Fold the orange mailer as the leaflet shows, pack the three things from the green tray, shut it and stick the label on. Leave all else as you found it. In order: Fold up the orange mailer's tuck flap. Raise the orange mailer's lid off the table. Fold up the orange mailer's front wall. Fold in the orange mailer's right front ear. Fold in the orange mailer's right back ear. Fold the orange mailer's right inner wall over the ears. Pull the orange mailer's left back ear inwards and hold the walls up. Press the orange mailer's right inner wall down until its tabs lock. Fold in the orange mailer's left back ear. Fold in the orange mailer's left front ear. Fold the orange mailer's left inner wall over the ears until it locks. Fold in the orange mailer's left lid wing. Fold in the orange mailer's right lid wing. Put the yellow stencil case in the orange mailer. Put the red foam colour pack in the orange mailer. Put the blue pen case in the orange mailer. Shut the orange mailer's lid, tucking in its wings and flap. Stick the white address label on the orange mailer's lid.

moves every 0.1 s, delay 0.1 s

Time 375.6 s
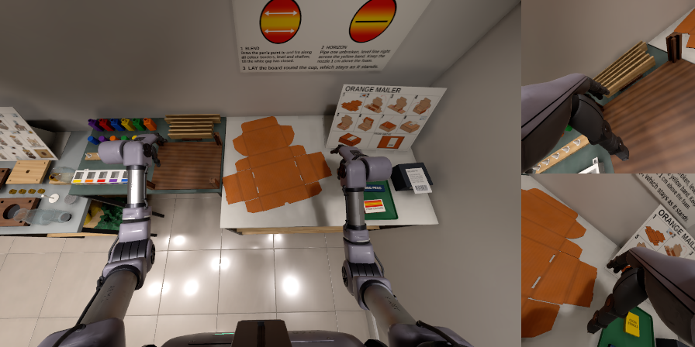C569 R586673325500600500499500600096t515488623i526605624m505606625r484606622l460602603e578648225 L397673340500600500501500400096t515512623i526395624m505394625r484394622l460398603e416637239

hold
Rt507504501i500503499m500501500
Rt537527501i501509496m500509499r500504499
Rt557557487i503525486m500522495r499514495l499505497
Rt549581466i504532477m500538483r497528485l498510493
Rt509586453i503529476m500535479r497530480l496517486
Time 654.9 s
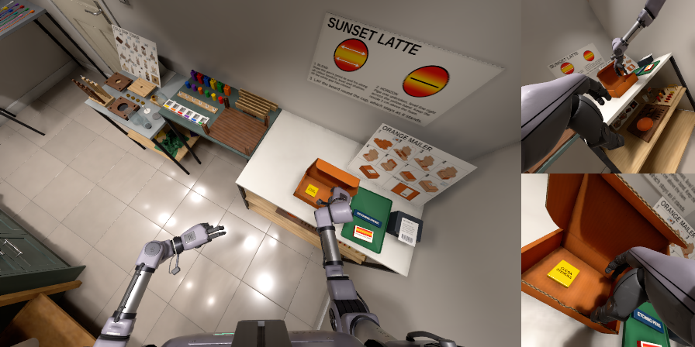C568 R588720297500600500553500585078t515500625i525593626m505592626r489540566l473538560e563656199 L454707257548586518424551460070t515496625i524411626m505411626r489460566l473462560e406639171

R519492454i500501500
R526496457500499500500
R530498461500498500500
R534499463500497500500
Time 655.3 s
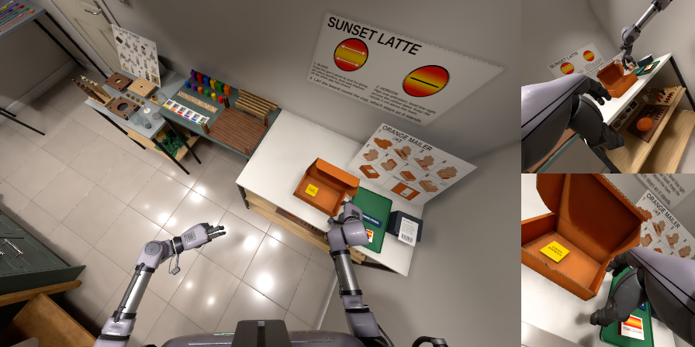C568 R598716276500600500552500585082t515498624i525595625m505595625r489540566l473538560e577649176 L454707257548586517424551460070t515496625i524411626m505411626r489460566l473462560e406639172

R536500466499497500500
R539501469499496500500
R541502471500495500500
R542502472500495500500
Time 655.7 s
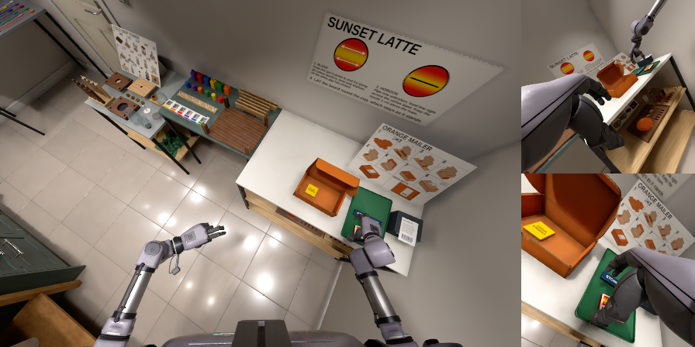C568 R615717262500600500546500589082t515498624i525595625m505595625r489540566l473538560e598635166 L454707257548586518424551460070t515496625i524411626m505411626r489460566l473462560e406639172

R542502473500495500500
R543502475500495500500
R540502476500495500500
R524501485
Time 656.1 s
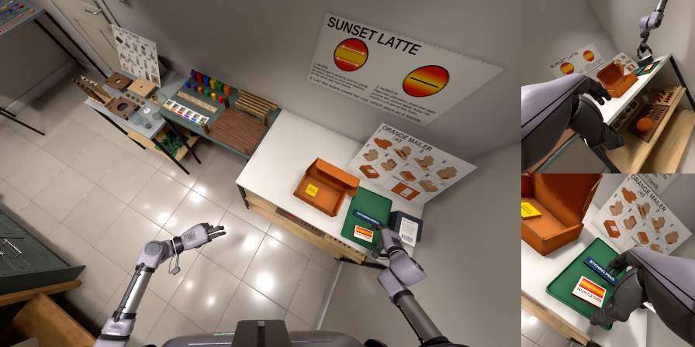C568 R631717252500600500540500592082t515498624i525595625m505595625r489540566l473538560e612623164 L454707257548586518424551460070t515496625i524411626m505411626r489460566l473462560e406639172

hold
R499501500
R500501500500500500500
hold
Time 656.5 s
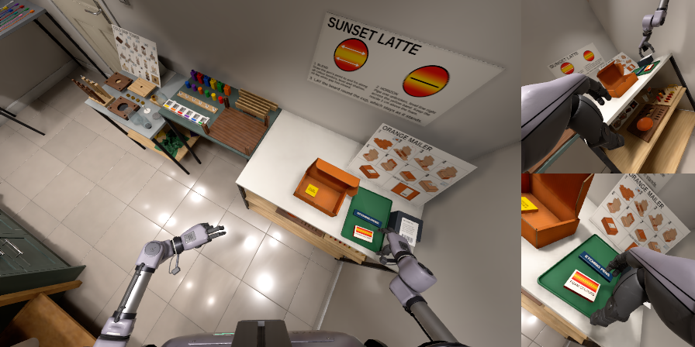C568 R635718249500600500539500592082t515498624i525595625m505595625r489540566l473538560e617618165 L454707257548586518424551460070t515496625i524411626m505411626r489460566l473462560e406639171

hold
R497519513500499500500t500503500i500498500m500498500
R494539524500498500500t500505500i500495500m500496500
R490550527500498500500i500498500m500498500
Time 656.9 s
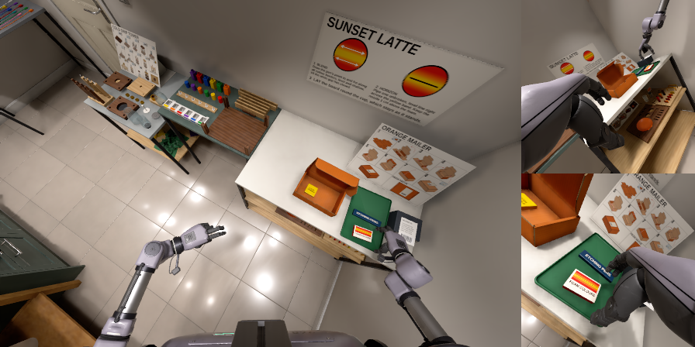C568 R635723253500600500538500593079t515500624i525594625m505594625r489540566l473538560e614622166 L454707257548586518424551460070t515496625i524411626m505411626r489460566l473462560e406639172

R494546519500498499500t500516501i499493501m500492500r500501498l500500498
R497529511t500502500i500499500m500499500r500500499l500499500
R498509504t500498500i500499500l500500501
Rm500502500r500500501l500500501
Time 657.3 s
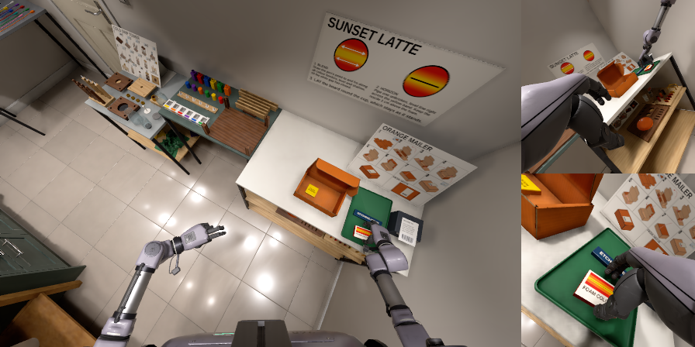C568 R632739260500600500536500593066t515508625i524589626m505589625r489540565l473537559e599641178 L454707257548586518424551460070t515496625i524411626m505411626r489460566l473462560e406639171

hold
R500501500t500501500m500498500
R500504500t500504500i500496500m500495500
R500508500m500495500
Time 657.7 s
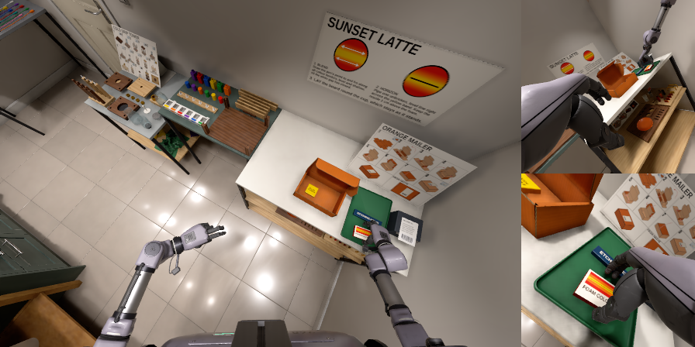C568 R632739260500600500536500593068t515506625i524589626m505588625r489540566l473537560e598641179 L454707257548586518424551460070t515496625i524411626m505411626r489460566l473462560e406639171

R499509500t500504500m500495500
R500509500t500504500i500496500m500495500
Rt500504500m500495500
R500502500t500504500i500496500m500495500
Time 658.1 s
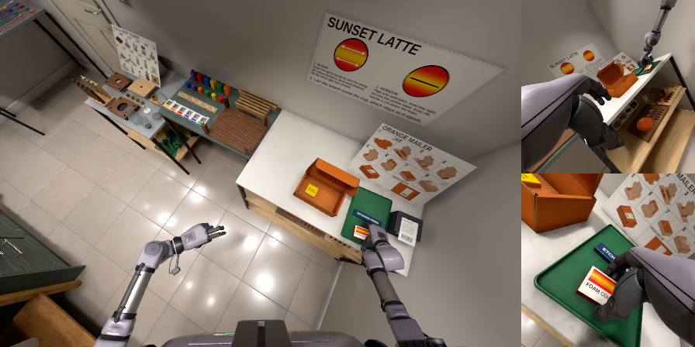C568 R632743260500600500536500593057t515510625i524584626m505582625r489540566l473537560e597643181 L454707257548586518424551460070t515496625i524411626m505411626r489460566l473462560e406639171

Rt500504500i500496500m500495500
Rt500499500i500496500m500500501
Ri500495500m500501500
Ri500495500
Rt500505499i500499499m500497499
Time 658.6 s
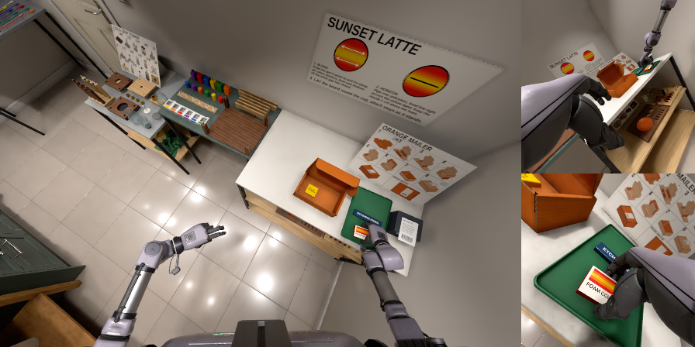C568 R632743260500600500536500593055t515510625i523579626m505580626r489540566l473537560e597643181 L454707257548586518424551460070t515496625i524411626m505411626r489460566l473462560e406639171

Rt501513499i500497499m500493499r500500497l500500498
Rt501519498i500493499m500491498
Rt501518498i499492499r500500497l500500497
R500496500t501518498i499490499m500490498r500500497
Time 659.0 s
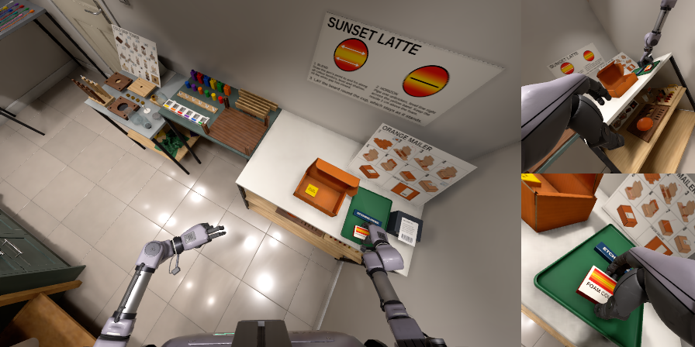C568 R632743260500600500536500593052t515512624i523579625m505579625r489540564l473537558e597643181 L454707257548586518424551460070t515496625i524411626m505411626r489460566l473462560e406639171

R499478500l500500498
R497459501r500500497l500500498
R488452504r500500497l500500498
R476458509500501501500
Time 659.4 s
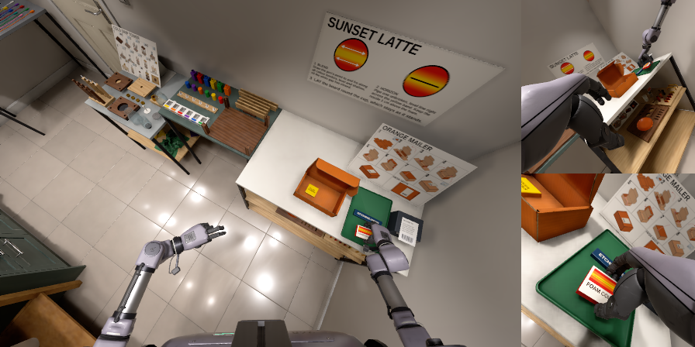C568 R631734260501600500536500593051t515512624i523578625m505578625r489540561l473537555e601638175 L454707257548586518424551460070t515496625i524411626m505411626r489460566l473462560e406639171

R463469514500504501500r500501497l500501498
R457482516500507500500
R453491519500508500500
R453495522500508501500r500501499l500501498
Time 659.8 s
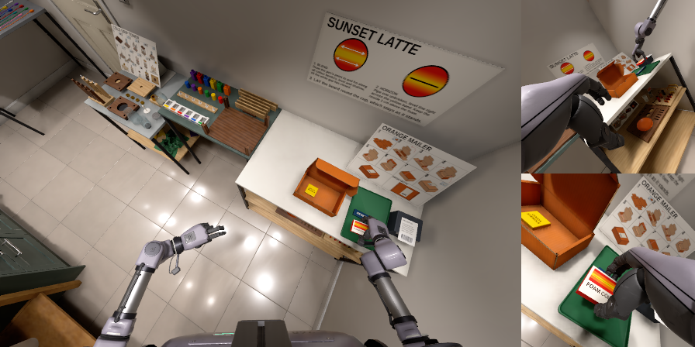C568 R615720266501600500543500590051t515512624i523578625m505578625r488541557l473538553e594640170 L454707257548586518424551460070t515496625i524411626m505411626r489460566l473462560e406639171

R455497528500508501500
R460499534500506500500
R467501540500504500500
R474502544
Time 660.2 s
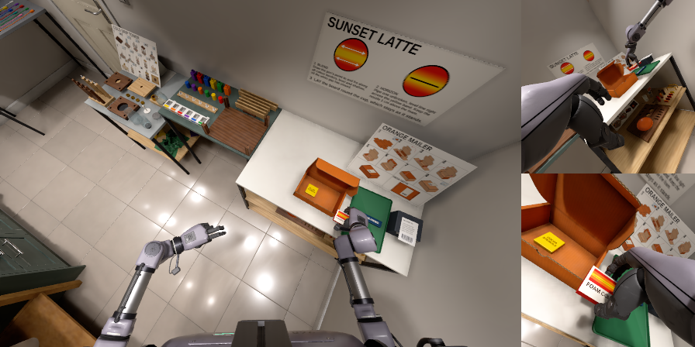C568 R597719279500600500552500585051t515512624i523578625m505578625r488542556l472539551e572652182 L454707257548586518424551460070t515496625i524411626m505411626r489460566l473462560e406639171

R480504547
R484508548
R494518542
R503530532
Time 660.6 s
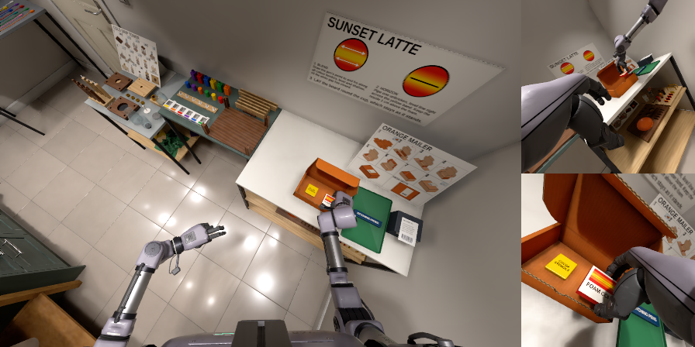C568 R589721297500600500553500585051t515512624i523578625m505578625r488542556l472539551e564656197 L454707257548586518424551460070t515496625i524411626m505411626r489460566l473462560e406639171

R506541519
R504546508
R503536501
R502521499
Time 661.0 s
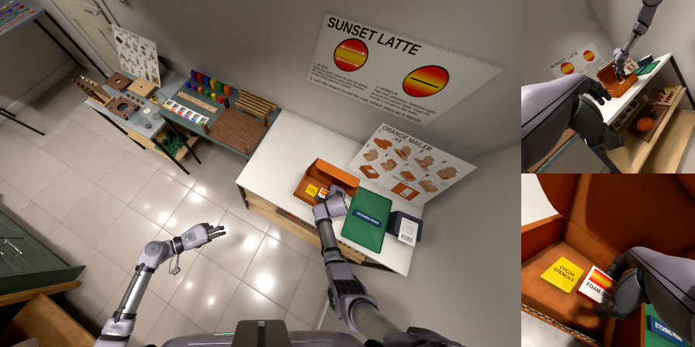C568 R590739307500600499553501585051t515512624i523578625m505578625r488542556l472539551e564656215 L454707257548586518424551460070t515496625i524411626m505411626r489460566l473462560e406639171

R502509499
hold
hold
R500500499t501514499i500494500m500493499r500501500l500501500
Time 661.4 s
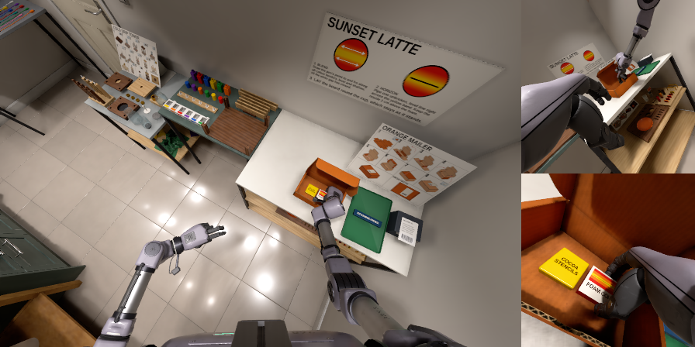C568 R591743307500600500553500585051t515512624i523578625m505578625r488542556l472539551e564656216 L454707257548586518424551460070t515496625i524411626m505411626r489460566l473462560e406639171

Rt500505500i500498500m500498500r500501500
Rt500499500i500500499m500501500r500499500l500499500
Ri500501500r500499500l500499500
Ri500501500
Rt500499500i500501500m500501500
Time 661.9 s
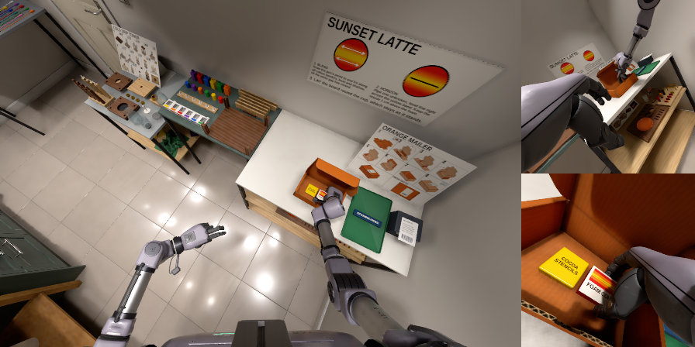C568 R591743307500600500553500585054t515510624i523579625m505580625r488542556l473539551e564656216 L454707257548586518424551460070t515496625i524411626m505411626r489460566l473462560e406639171

Rt500497500i500503500m500503500
Rt500494500i501507500m500507500r500499503l500499502
Rt500496500r500499505l500499505
Rt500499500r500499505l500500506
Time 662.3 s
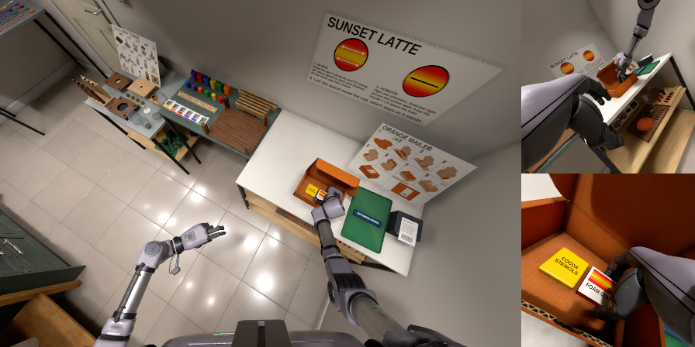C568 R591743307500600500553500585064t515506625i524585625m505585625r488541558l473538552e564656216 L454707257548586518424551460070t515496625i524411626m505411626r489460566l473462560e406639171

Rr500499506l500499505
Rr500499505
R500497500l500500502
R500479499r500500502l500500501
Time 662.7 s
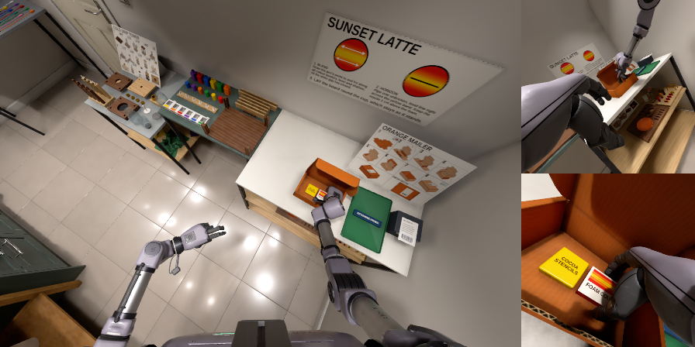C568 R591743307500600500553500585066t515506624i524587625m505587625r489540565l473537558e564656216 L454707257548586518424551460070t515496625i524411626m505411626r489460566l473462560e406639171

R498460497
R494454491
R491458483
R494467471
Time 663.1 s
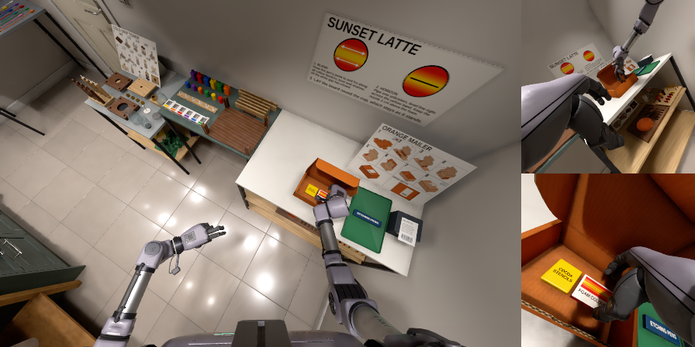C568 R589726304500600500553500585066t515506624i524587625m505587625r489540566l473537559e563656204 L454707257548586518424551460070t515496625i524411626m505411626r489460566l473462560e406639171

R500476461
R509485455
R518492456
R528496460
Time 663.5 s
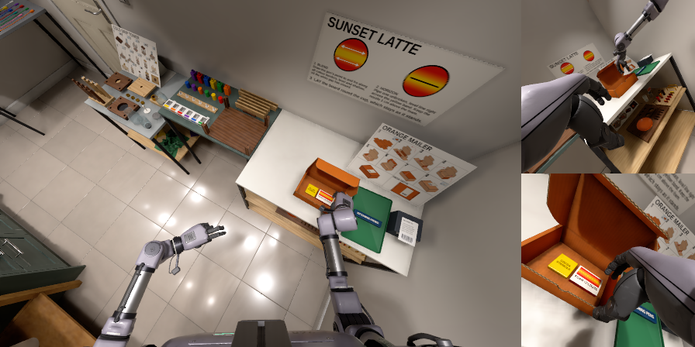C568 R589717290500600500553500585066t515506624i524587625m505587625r489540566l473537559e565655189 L454707257548586517424551460070t515496625i524411626m505411626r489460566l473462560e406639172

R536499467
R543500476500499500500
R546500483
R548501488500499500500
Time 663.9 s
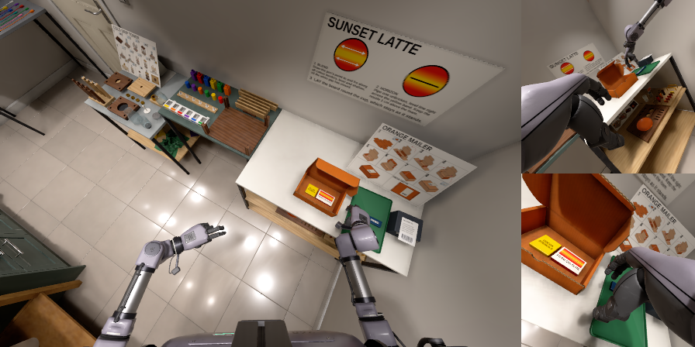C568 R604716275500600500552500585066t515506624i524587625m505587625r489540566l473537559e583647176 L454707257548586517424551460070t515496625i524411626m505411626r489460566l473462560e406639172

R549501491500498500500
R549501493
R549502494500499500500
R549502494500498500500
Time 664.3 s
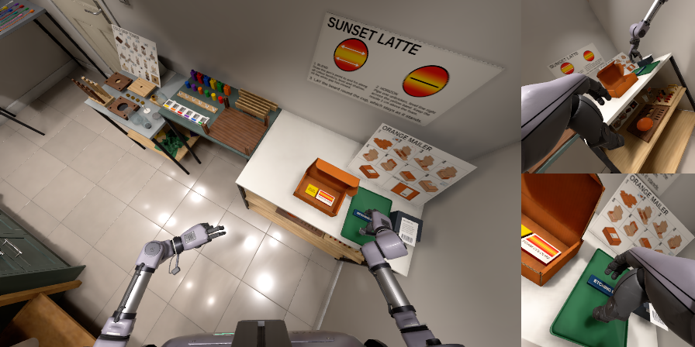C568 R625717271500600500550500586066t515506624i524587625m505587625r489540566l473537559e604636175 L454707257548586518424551460070t515496625i524411626m505411626r489460566l473462560e406639171

R547502494
R530501496
R510501499500500499500
hold
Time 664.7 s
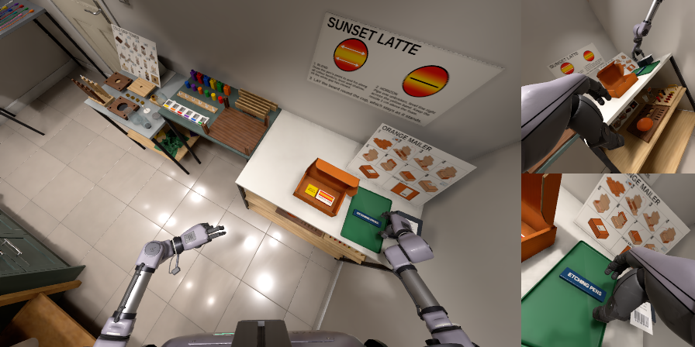C568 R644717268499600500548500587066t515506624i524587625m505587625r489540566l473537559e615629178 L454707257548586518424551460070t515496625i524411626m505411626r489460566l473462560e406639171

R499500500
R500502502t500501500i500498500m500498500
R500513509t500505500i499495500m500495500
R499525517i499494500m500495500
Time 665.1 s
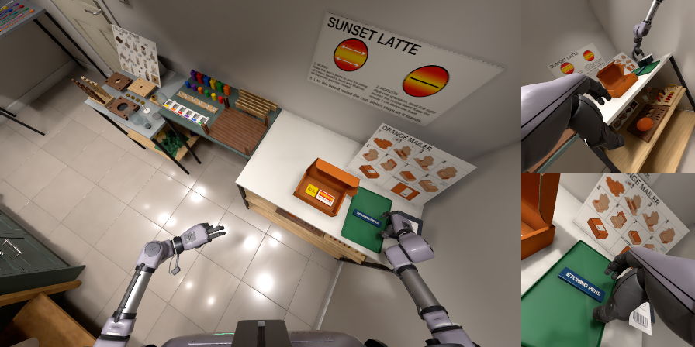C568 R644718269500600500548500587065t515506624i524587625m505587625r489540566l473537559e614629178 L454707257548586518424551460070t515496625i524411626m505411626r489460566l473462560e406639171

R498530521t500504500i499495500m500495500
R498531520t500504500i500496500m500496500
R499533516t500504500m500497500
R498532511t500501500i500499500m500499500
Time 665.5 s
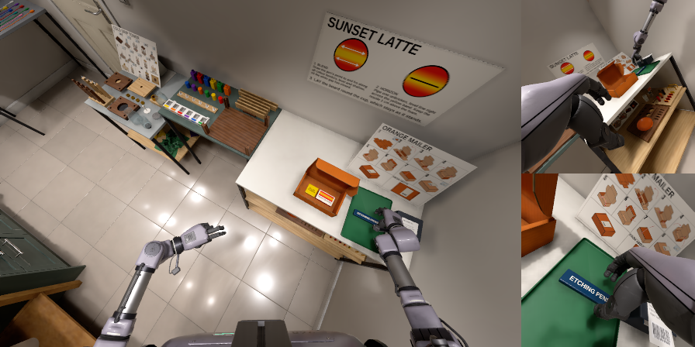C568 R643732277500600500548500587052t515513624i523580625m505580625r489540566l473537559e602643193 L454707257548586518424551460070t515496625i524411626m505411626r489460566l473462560e406639171

R499520505t501506499i500496500m500496499r500500499l500500499
Rt500501500i500499500m500499500r500500501l500500501
R501500500t500506500i500497500m500497500r500500499l500501500
Rt500499500i500501500m500501500r500500501l500500501
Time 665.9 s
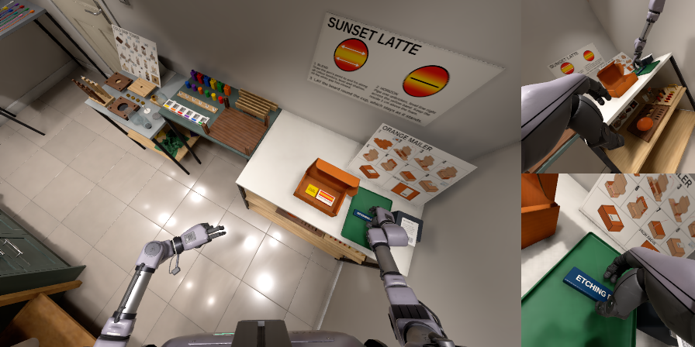C568 R643739279500600500548500588046t515517624i523577625m505577625r489540566l473537559e599646198 L454707257548586518424551460070t515496625i524411626m505411626r489460566l473462560e406639171

Rt500501500i500499500m500499500
R500504500t500503500i500496500m500496500
R500508500
R499509500t500504500i500495500m500495500r500500499
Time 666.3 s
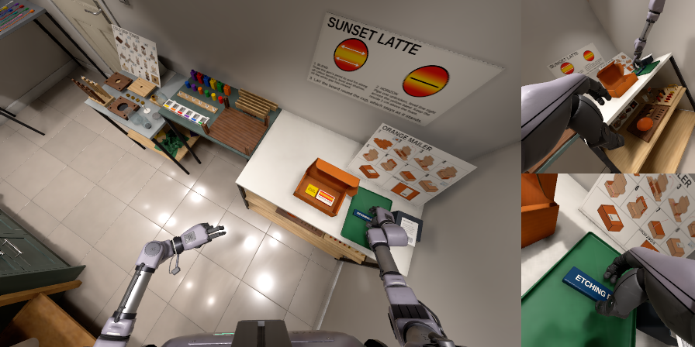C568 R643740279500600500548500587041t515519624i523574625m505574625r489540567l473537560e598646200 L454707257548586518424551460070t515496625i524411626m505411626r489460566l473462560e406639171

R500509500t500504500i500495500m500495500
R500506500t500499500i500495500m500495500
Ri500495500m500495500
Ri500495500m500500501
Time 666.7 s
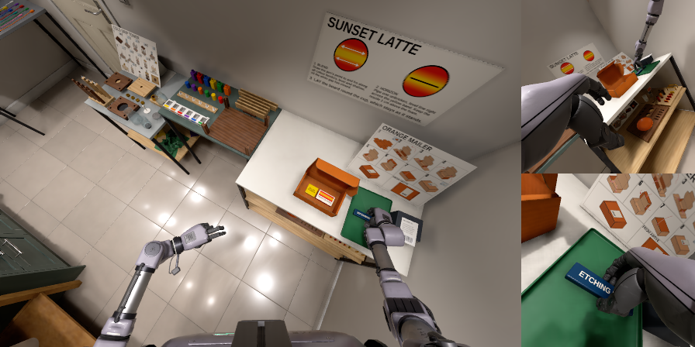C568 R643743280500600500549500587033t515521624i522569625m505569625r489540566l473537560e597647202 L454707257548586518424551460070t515496625i524411626m505411626r489460566l473462560e406639171

Ri500495500m500501500
Rt500504500i500499500m500498500
Rt501511498i500497499m500494498r500500499l500500498
Rt501518496i500494498m500492497r500500497
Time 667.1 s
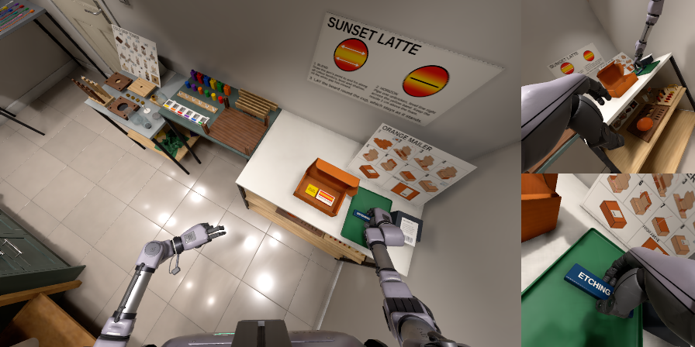C568 R643743279500600500549500587033t515519624i522566626m505568626r489540566l473537560e597647202 L454707257548586518424551460070t515496625i524411626m505411626r489460566l473462560e406639171

Rt501518496i499492497m500492497l500500497
Rt501518496i499490497m500491497r500500497
Rr500500497l500500498
Rl500500498
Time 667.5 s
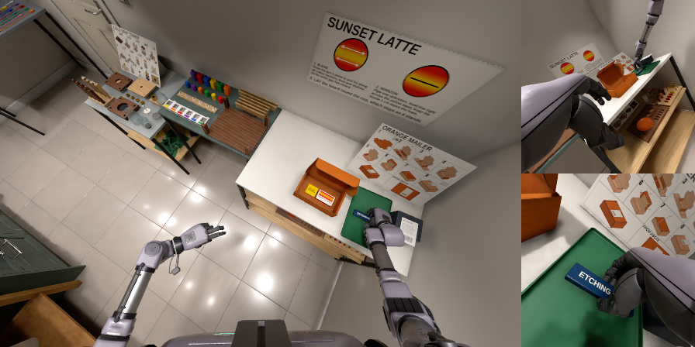C568 R643743279500600500549500587029t515522624i522566625m505566625r489540562l473537557e597647202 L454707257548586518424551460070t515496625i524411626m505411626r489460566l473462560e406639171

R500497500r500500497l500500498
R500492500
R500476501t502518496r500501497l500501498
R497459503
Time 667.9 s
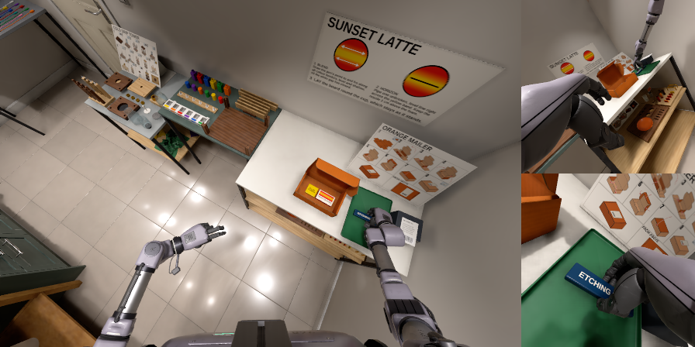C568 R642741279500600500549500587029t514522624i522565625m505566625r489540559l473537554e599646198 L454707257548586518424551460070t515496625i524411626m505411626r489460566l473462560e406639171

R488454504
R476460506r500501499l500501498
R463473502
R456484495500501501500
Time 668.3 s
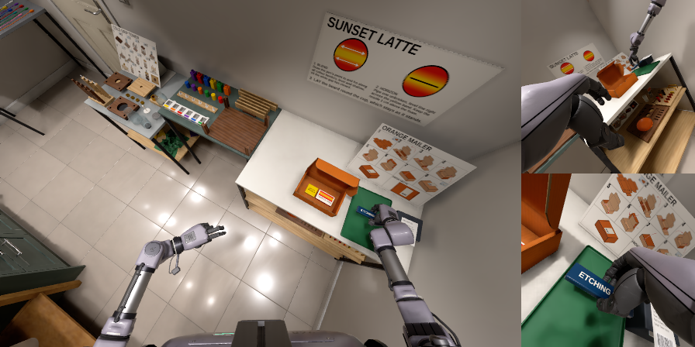C568 R637724281501600500549500587029t515522624i522565625m505566625r488541557l473539553e603641189 L454707257548586518424551460070t515496625i524411626m505411626r489460566l473462560e406639171

R451492489500502501500r500501499l500501499
R451495489
R451497492500501500500
R451498497500502500500
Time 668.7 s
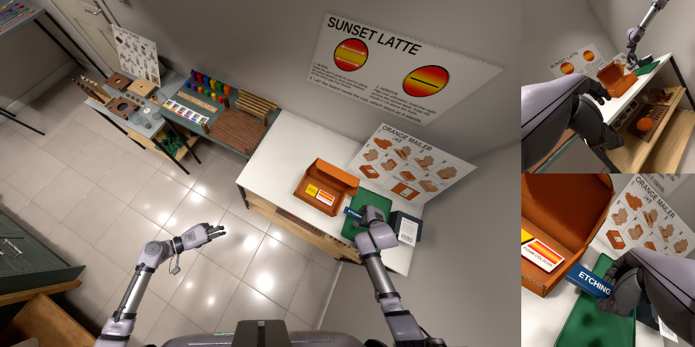C568 R617719278500600500550500586029t515522624i522565625m505566625r488543556l472540551e594644180 L454707257548586518424551460070t515496625i524411626m505411626r489460566l473462560e406639171

R452500508
R455500519
R462501530499500501500
R467502537
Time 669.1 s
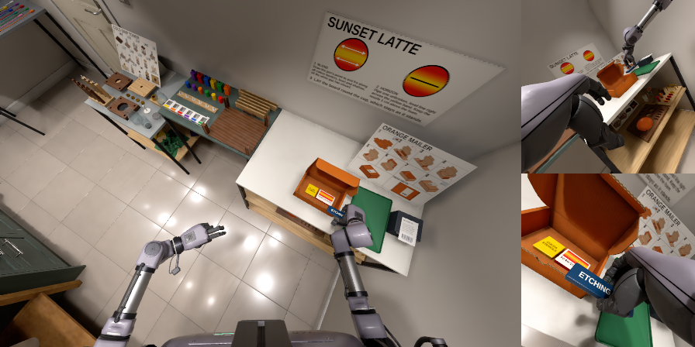C568 R597719281501600500552499585029t515522624i522565625m505566625r488543556l472540551e574651181 L454707257548586518424551460070t515496625i524411626m505411626r489460566l473462560e406639171

R472503542
R477505543
R485511543
R493518540
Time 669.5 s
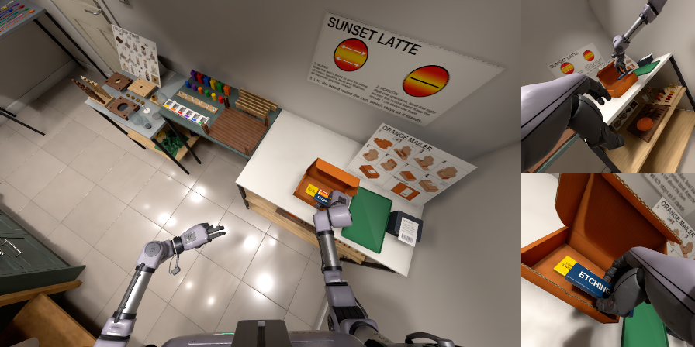C568 R584721300500600499552501585029t515522624i522565625m505566625r488543556l472540551e559656203 L454707257548586518424551460070t515496625i524411626m505411626r489460566l473462560e406639171

R501530527
R505540515
R504533504
R502519500
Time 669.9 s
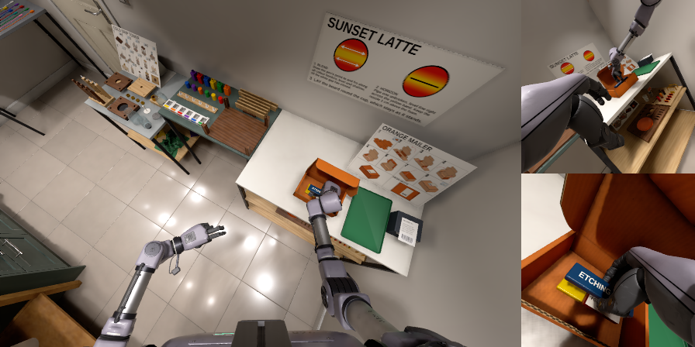C568 R584735311500600499552501585029t515522624i522565625m505566625r488543556l472540551e559656216 L454707257548586518424551460070t515496625i524411626m505411626r489460566l473462560e406639171

R501509499
hold
hold
hold
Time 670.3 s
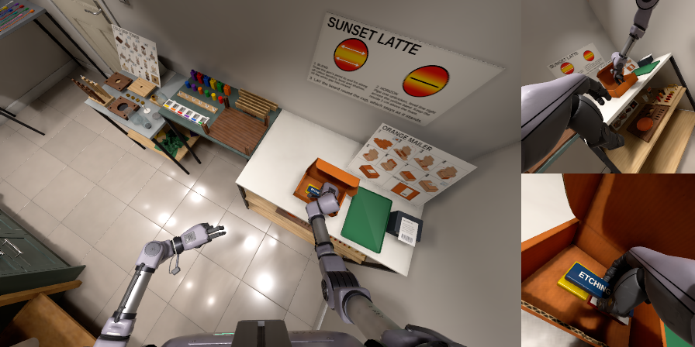C568 R584738311500600500552500585029t515522624i522565625m505566625r488543556l472540551e560656217 L454707257548586518424551460070t515496625i524411626m505411626r489460566l473462560e406639171

Rt502514497i499493498m500494498 L499500502
Rt501505499i500498499m500498499 L498500503501500500500
Rt500499500i500501500m500501500 L498500504501499499500
R500496500 L498500504501499499500
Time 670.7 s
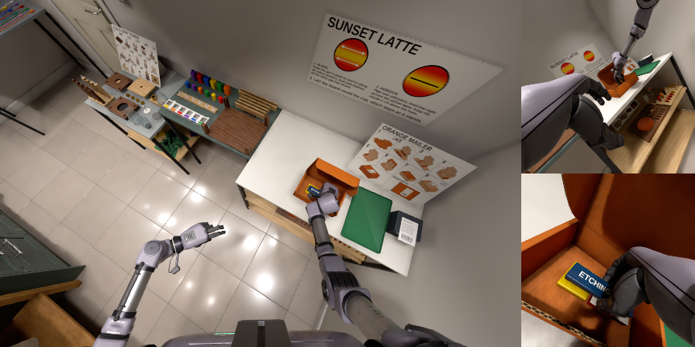C568 R584738311500600500552500585031t515521624i522566625m505566625r488543556l472540551e560656217 L453707258548586518424551460070t515496625i524411626m505411626r489460566l473462560e406639172

R499478497t500499500i500501500m500501500 L498500504
R496460493m500501500 L498500503501500500500
R489458484501498500500t500498500i500504500m500504500r500500501l500500501 L498500503
R484465476501495500500t500494500i501509500m500509500r500499505l500499504 L498500503501499499500
